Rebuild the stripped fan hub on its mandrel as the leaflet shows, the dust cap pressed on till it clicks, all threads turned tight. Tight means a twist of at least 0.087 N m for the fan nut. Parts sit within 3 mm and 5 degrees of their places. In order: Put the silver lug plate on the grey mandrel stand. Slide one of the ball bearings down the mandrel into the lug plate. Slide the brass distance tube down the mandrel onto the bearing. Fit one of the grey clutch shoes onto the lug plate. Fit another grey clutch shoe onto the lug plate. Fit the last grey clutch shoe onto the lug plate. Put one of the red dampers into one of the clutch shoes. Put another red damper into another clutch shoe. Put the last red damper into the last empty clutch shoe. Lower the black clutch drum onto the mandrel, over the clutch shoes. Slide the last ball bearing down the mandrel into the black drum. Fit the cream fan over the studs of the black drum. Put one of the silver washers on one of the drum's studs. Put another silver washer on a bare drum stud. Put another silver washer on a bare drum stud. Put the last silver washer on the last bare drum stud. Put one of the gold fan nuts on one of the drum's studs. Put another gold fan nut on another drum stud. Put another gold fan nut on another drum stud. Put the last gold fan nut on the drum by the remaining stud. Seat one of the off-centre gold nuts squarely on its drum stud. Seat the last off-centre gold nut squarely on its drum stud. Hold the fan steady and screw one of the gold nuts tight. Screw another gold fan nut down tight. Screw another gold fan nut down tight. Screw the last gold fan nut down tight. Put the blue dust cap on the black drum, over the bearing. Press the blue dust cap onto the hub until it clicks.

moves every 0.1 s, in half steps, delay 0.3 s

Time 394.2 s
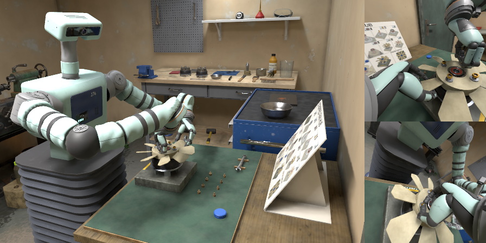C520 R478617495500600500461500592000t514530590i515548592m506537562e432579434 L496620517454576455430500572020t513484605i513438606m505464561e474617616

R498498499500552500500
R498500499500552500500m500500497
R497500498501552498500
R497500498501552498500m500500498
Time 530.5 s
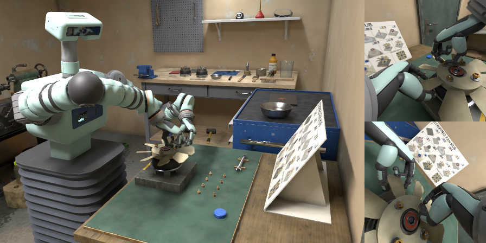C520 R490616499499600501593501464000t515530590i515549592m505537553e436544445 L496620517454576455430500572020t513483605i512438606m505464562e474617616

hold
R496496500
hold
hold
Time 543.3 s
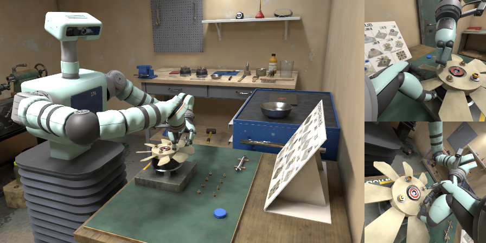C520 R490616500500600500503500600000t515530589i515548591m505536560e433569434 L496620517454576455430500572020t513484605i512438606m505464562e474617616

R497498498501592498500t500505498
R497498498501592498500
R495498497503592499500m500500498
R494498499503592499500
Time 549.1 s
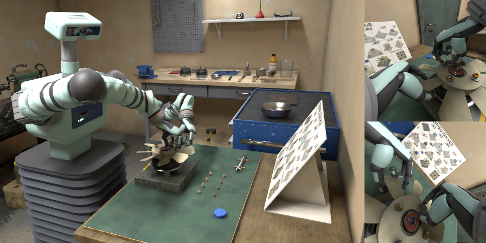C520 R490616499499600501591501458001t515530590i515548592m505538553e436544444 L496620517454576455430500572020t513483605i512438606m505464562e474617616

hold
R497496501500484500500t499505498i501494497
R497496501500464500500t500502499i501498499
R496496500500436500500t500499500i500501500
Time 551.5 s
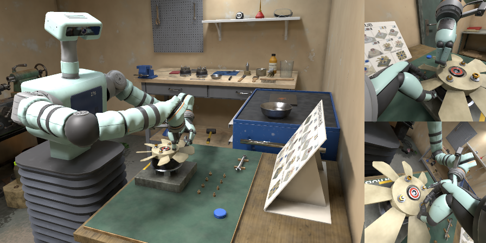C520 R490616500500600500504500600000t514530591i515549592m505536562e433570434 L496620517454576455430500572020t513484605i512438606m505464562e474617616

Rt501504497i501495496m500500497
Rt501505497i501493496
R497496501500506500500i501494497
R498496499501516498500i501493497m500500497
R497498498500544500500
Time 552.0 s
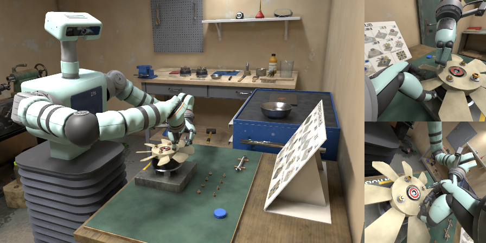C520 R490616500500600500505500600000t515530590i516549592m505537561e433570434 L496620517454576455430500572020t513484605i512438606m505464562e474617616

R497498498500574500500m500500497
R498498496500588500500
R495498497501590498500m500500497
R495498497501590498500
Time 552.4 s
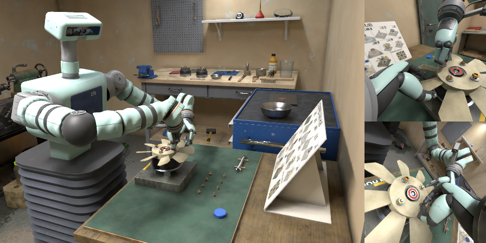C520 R490616500500600500521501598000t514530590i515548592m505537558e431568431 L496620517454576455430500572020t513484605i512438606m505464562e474617616

R494498499500590500500
R496496500501590498500m500501498
R496496500501592498500
R494496499501592498500
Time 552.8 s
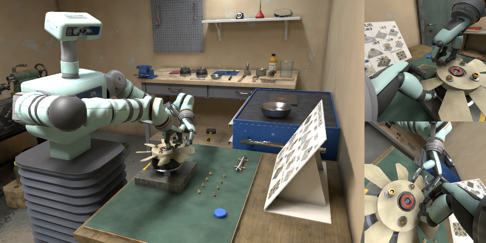C520 R490617499499600499578501562000t515530590i515548592m506537554e427556429 L496620517454576455430500572020t513483605i512438606m505464562e474617616

R494496501499590497500
R494496501498590499500
R494496501500586500500
R494496501498556499500
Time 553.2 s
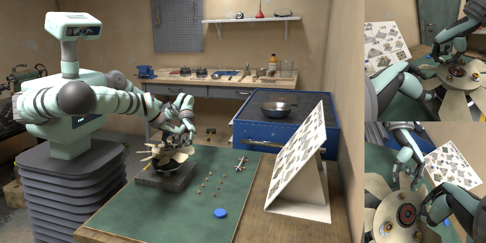C520 R490617499499600501600501498000t515530590i515548592m506538553e432549437 L496620517454576455430500572020t513483605i512438606m505464562e474617616

R496496500498522499500
hold
hold
R496496500497484501500t500504498i501494497
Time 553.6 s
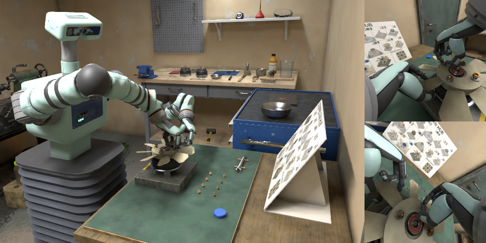C520 R490616499500600500583500444000t515530590i515548592m506538553e439541451 L496620517454576455430500572020t513483605i512438606m505464562e474617616

R496496500499464502500t500502499i500498499
R497496501502434501500t500499500i500501500e473530437
R497498501500408500500
R497498498500396500500t500497500i500502500
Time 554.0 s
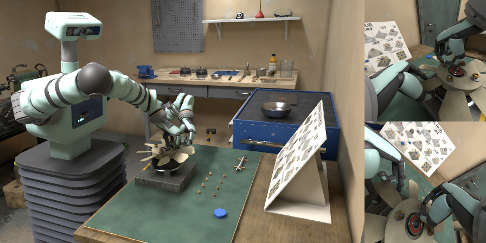C520 R490616499500600500584500446000t515530590i515548592m506538553e439542451 L496620517454576455430500572020t513483605i512438606m505464562e474617616

R497498498501392498500t500497500i500503500
R498498499501394498500t500498500
R500496500502396501500
R502496501502398501500m500500501
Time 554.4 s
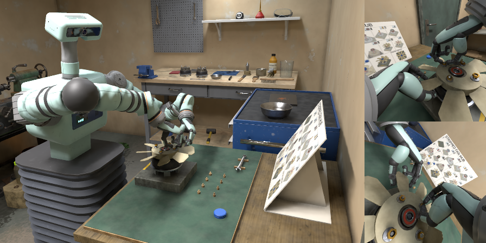C520 R490616499498600499600502505002t515529590i515550592m506538553e432550436 L496620517454576455430500572020t513483605i512438606m505464562e474618616

R502496501503400499500m500499505
R499496502503396499500
R499498502503396499500m500500505
R498498503503430499500i500500499m500500505
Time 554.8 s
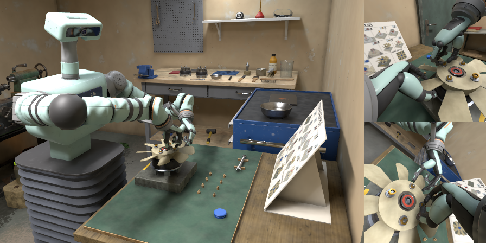C520 R490617499499600498566502575005t515527590i515552592m506538553e427557429 L496620517454576455430500572020t513483605i512438606m505464562e474618616

R498496503502472501500m500500505
hold
R494496501
R496498500
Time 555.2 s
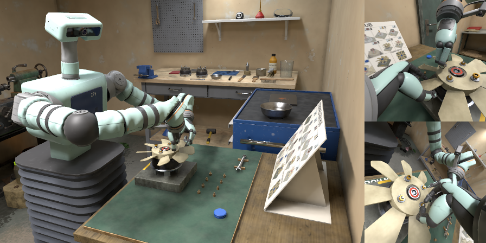C520 R490617500500600500504500600005t515527590i515552592m506537559e433569434 L496620517454576455430500572020t513483605i512438606m505464562e474618616

hold
hold
Rt500504500i500496500
hold
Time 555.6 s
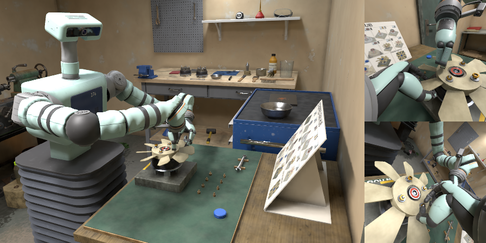C520 R490617500500600500501500600005t515527590i515552591m506537562e433569434 L496620517454576455430500572020t513483605i512438606m505464562e474618616

Ri500495500
Rt500503500i501495500
Rt500498500i500499500
Rt500501499i501498498m500500499
Rt500503498i501496497m500500497
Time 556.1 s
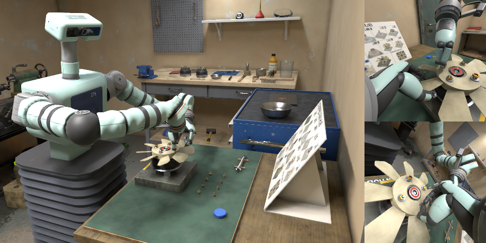C520 R490616500500600500501500600000t515530590i515549592m506537562e433569434 L496620517454576455430500572020t513483605i512438606m505464562e474618616

Rt500505498i501495497
Rm500500497
Ri501494497m500500497
R497496501501502498500t501505498
R497498501500508500500m500500497
R497498498500524500500i501493497
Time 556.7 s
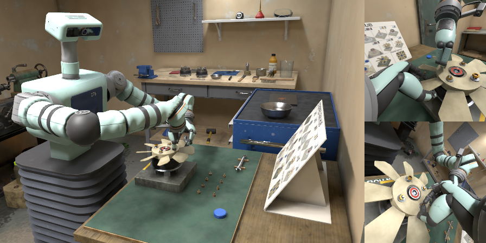C520 R490617500500600500501500600000t515530590i516548592m506537559e433569434 L496620517454576455430500572020t513483605i512438606m505464562e474618616

R497498498500556500500
R497498498500582500500m500500498e470454472
R497498498501592498500
R497498498501592498500
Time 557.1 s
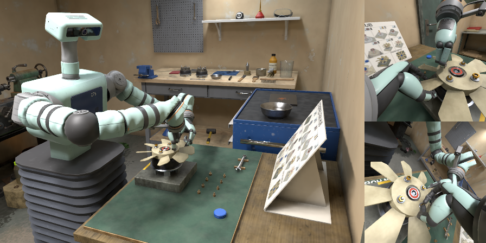C520 R490616500500600500510500599000t515530590i516548592m506537556e432569433 L496620517454576455430500572020t513483605i512438606m505464562e474618616

R495498497503592499500t500506497m500501498
R494498499502592501500
R496498500500592500500
R496498500499592497500
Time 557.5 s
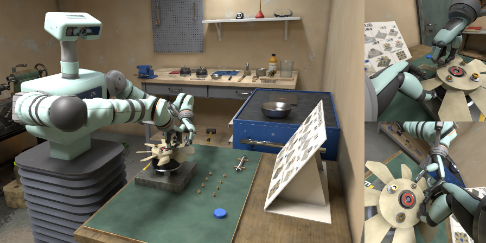C520 R490616499500600499569501572000t515530590i516548592m506537554e427555429 L496620517454576455430500572020t513483605i512438606m505464562e474617616

R496498500499594497500
R494498501500594500500
R494498501500592500500
R494498501498578499500
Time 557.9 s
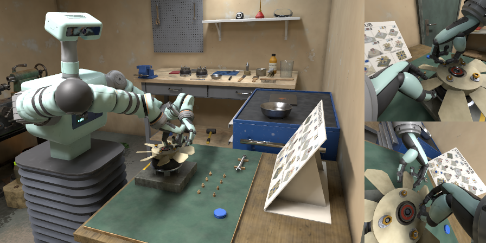C520 R490617499499600500600501510000t515530590i516548592m506538553e431547436 L496620517454576455430500572020t513483605i512438606m505464562e474617616

R494496501498542499500
hold
hold
hold
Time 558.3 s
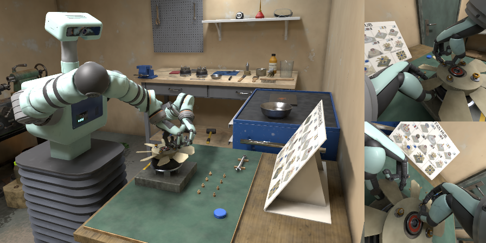C520 R490617499500600501584501446000t515530590i516548592m506538553e438540452 L496620517454576455430500572020t513483605i512438606m505464562e474617616

R496496500498484499500t500503498i500496498
R496496500500464500500t500501500i500499500
R496498500499436502500t500499500i500501500
R497498498500410500500t500498500i500502500
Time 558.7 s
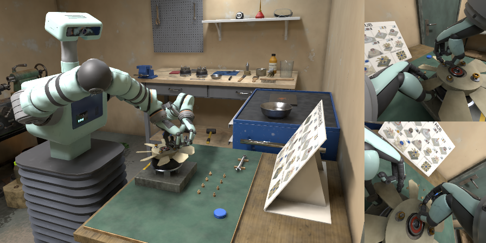C520 R490616499500600500581500442000t515530590i516548592m506538553e439539453 L496620517454576455430500572020t513483605i512438606m505464562e474617616

R497498498500398500500t500497500i500502500e458546420
R497498498500396500500t500497500i500502500
R498498499502398501500i500502500
R500498500503402499500
